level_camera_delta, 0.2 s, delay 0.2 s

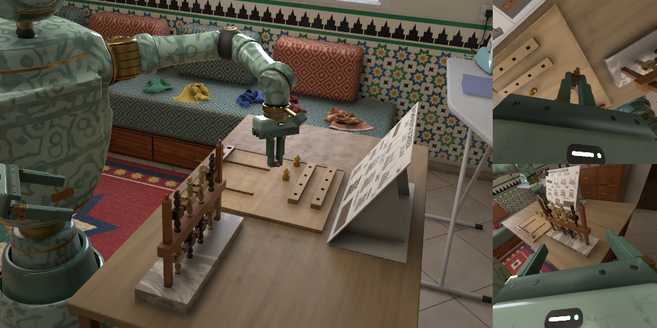R -304 488 777, 86 33 38, 40 0 -92, 110. L 106 593 1163, 5 99 -11, -91 0 -43, 14. Base. Camera 752, 3 46 89, 100 -6 0

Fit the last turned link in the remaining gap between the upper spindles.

R500500500 L467474407496540499486
